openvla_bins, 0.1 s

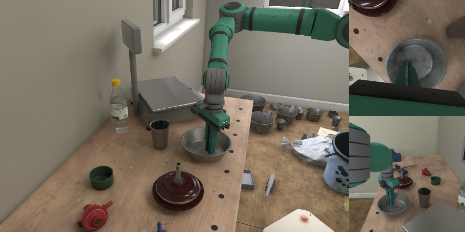R 131 122 1005, 0 87 50, -49 -44 76, 8. Camera 637, 1 -87 -50

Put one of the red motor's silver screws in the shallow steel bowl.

128 130 129 128 128 128 15
